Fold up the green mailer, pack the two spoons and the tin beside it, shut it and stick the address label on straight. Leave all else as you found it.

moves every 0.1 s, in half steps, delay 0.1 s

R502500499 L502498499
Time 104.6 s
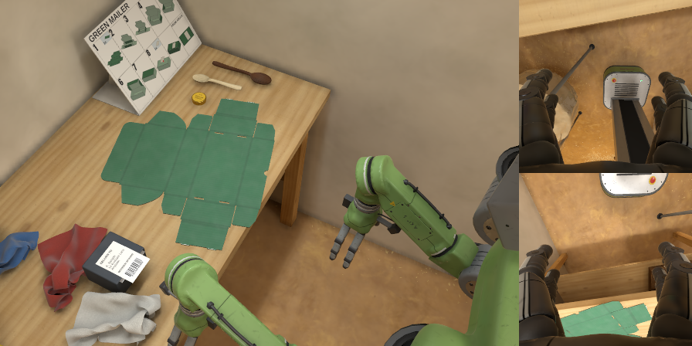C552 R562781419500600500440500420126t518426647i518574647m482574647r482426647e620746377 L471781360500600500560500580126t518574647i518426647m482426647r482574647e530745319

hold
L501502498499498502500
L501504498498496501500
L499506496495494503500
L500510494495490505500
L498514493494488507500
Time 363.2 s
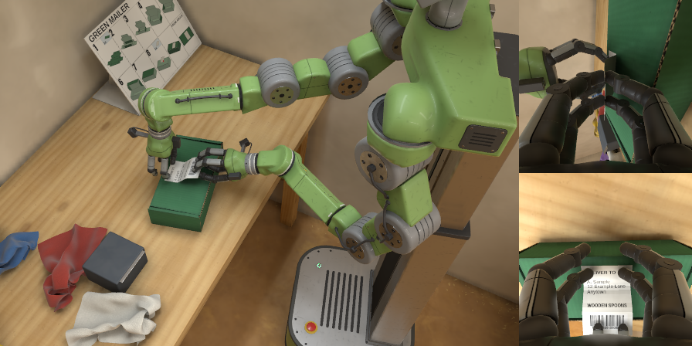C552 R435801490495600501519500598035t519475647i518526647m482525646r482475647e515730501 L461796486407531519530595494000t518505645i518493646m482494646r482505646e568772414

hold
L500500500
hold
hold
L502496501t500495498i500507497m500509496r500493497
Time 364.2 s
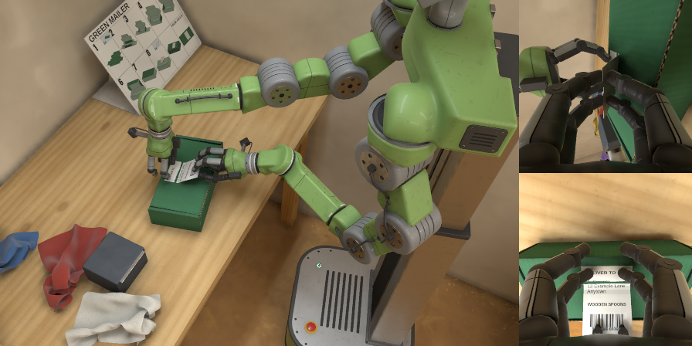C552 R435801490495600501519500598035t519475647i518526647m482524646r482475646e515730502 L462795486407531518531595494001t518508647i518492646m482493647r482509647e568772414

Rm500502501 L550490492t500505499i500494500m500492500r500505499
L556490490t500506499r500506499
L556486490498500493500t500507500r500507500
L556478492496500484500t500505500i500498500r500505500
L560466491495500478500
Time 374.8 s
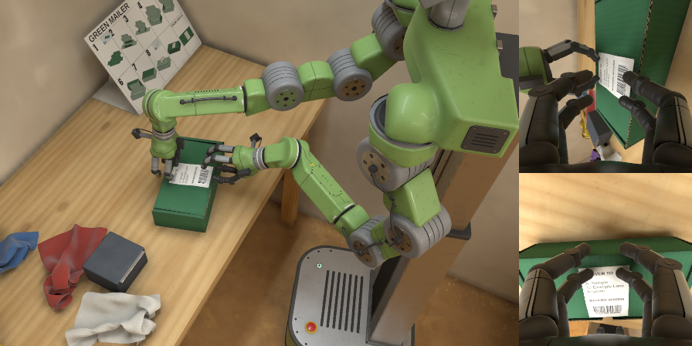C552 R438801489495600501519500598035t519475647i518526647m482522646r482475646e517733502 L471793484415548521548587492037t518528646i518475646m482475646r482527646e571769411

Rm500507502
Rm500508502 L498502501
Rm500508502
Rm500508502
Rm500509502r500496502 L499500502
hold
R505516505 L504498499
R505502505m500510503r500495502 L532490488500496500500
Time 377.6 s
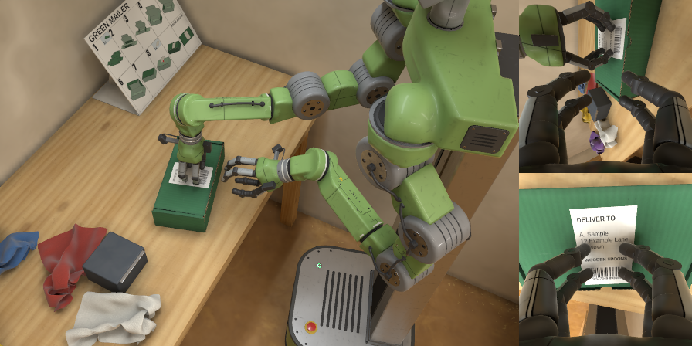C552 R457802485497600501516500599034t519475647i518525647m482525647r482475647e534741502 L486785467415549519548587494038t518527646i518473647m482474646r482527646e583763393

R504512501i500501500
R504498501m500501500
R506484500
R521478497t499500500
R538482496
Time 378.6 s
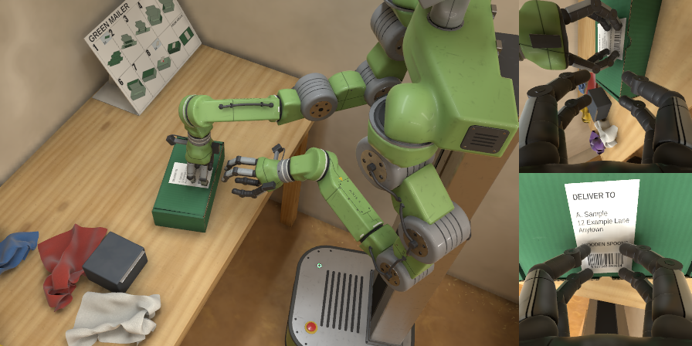C552 R463802484497600501516500599034t518475647i518525646m482525646r482475647e539743502 L486785467415549519548587494038t518527646i518473647m482474646r482527646e583763393

R503512503
R503496503m500499501
R503478505i500500501
R493450521
R486434538
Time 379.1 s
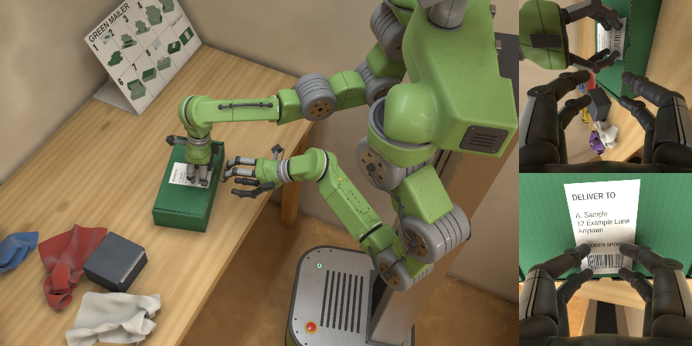C552 R462801485497600501516500599034t519475647i518525646m482525647r482475646e539742502 L485785467415549519548587494038t518527646i518473647m482474646r482527646e583763393

R492452531
R498480514
hold
hold
hold
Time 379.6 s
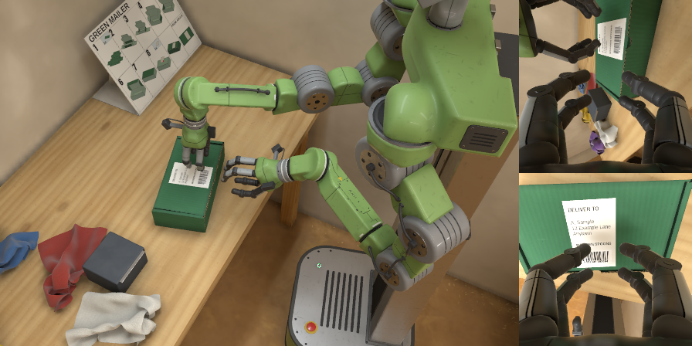C552 R460791490497600501516500599034t519475647i518525647m482525647r482475647e537737504 L485785467415549519548587494038t518527646i518473647m482474646r482527646e583763393

hold
hold
R504500501 L504498499
hold
hold
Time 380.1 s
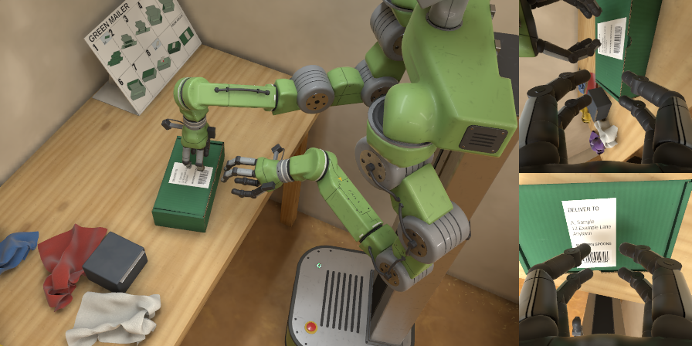C552 R460792490498600501516500599034t519475647i518525647m482525647r482475647e537737504 L485785467415549519548587494038t518527646i518473647m482474646r482527646e583763392

hold
R507468529491500502500t500495500i500505500m500506500r500495500e508498519 L512480495t500506500i500494500m500494500r500506500
R513438559483500502500t500489500i500511500m500511500r500490500 L520462489t500511500i500488500m500488500r500512500
R519426579479500503500t500485500i500516500m500516500r500485500 L523454492t500516500i500483500m500483500r500517500
R523436587477500500500t500483500i500518499m500518499r500482500 L519462497t500517500i500481500m500481500r500518500
R521446592477500500500t500482500i500519499m500519499r500481500 L510476501t500518500i500481500m500481500r500519500
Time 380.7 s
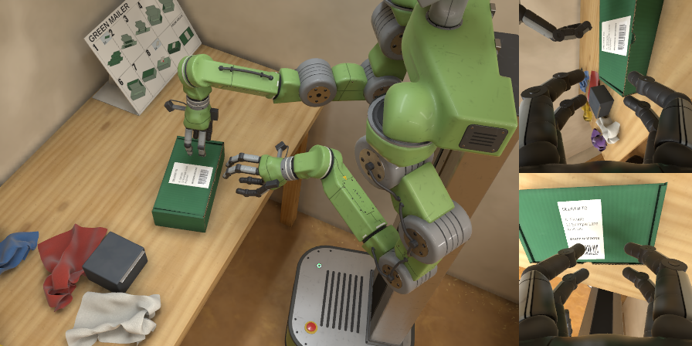C552 R462782499496600491516509598053t519465647i518534647m482534647r482466647e540735510 L488779465415549519548587494058t518537647i518464647m482464646r482537646e584760390

R520458598479500501500t500482500i500519500m500519500r500481500 Lt500517500i500482500m500482500r500518500
R521470601479500501500t500486500i500515500m500515500r500485500e509486552
R522476599479500501500e505488553
R518482583483500502500
R515486560487500501500
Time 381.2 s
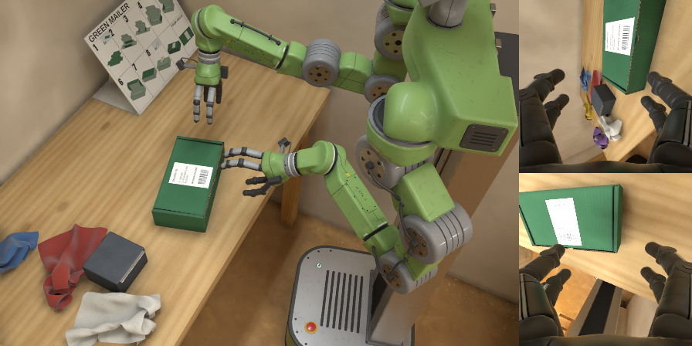C552 R467772523494596472516529595101t519441647i518558647m482558647r482442647e544731523 L489777465415549519548587494103t518559647i518441647m482441647r482559647e584760389

R510494532
Rm500501500
hold
hold
hold
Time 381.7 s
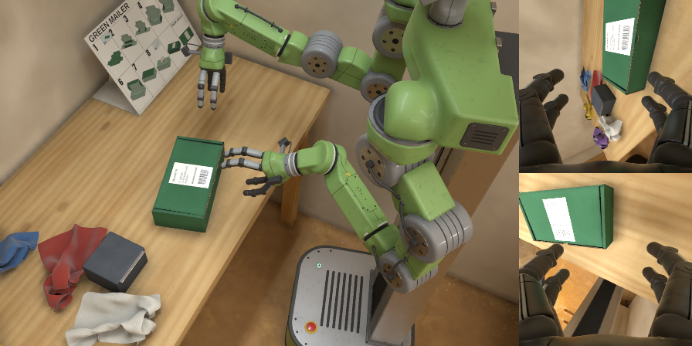C552 R469770531494594466515534593103t519440647i518559647m482560647r482440647e544729528 L489777465415549519548587494103t518560647i518440647m482440647r482560646e584759389

hold
hold
hold
hold
hold
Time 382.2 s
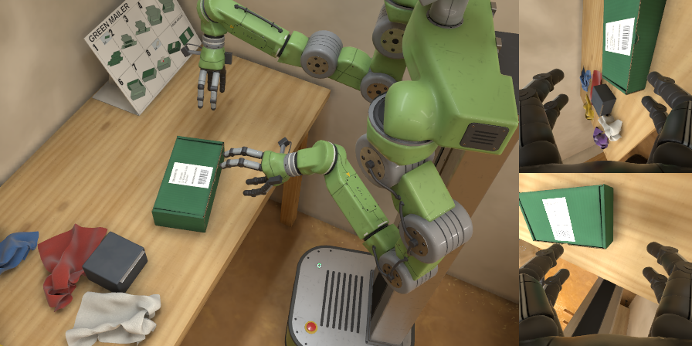C552 R469770531494594467515534593103t519440647i518559647m482560647r482440647e544729528 L489777465415549519548587494103t518560647i518440647m482440647r482560646e584759389

hold
hold
hold
hold
hold
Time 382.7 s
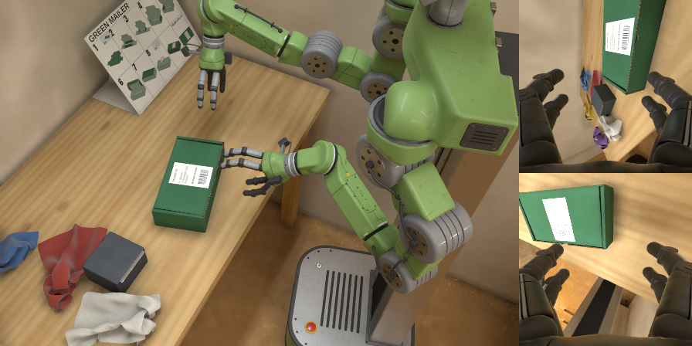C552 R469770531494594467515534593103t519440647i518559647m482560647r482440647e544729528 L489777465415549519548587494103t518560647i518440647m482440647r482560646e584759389

done
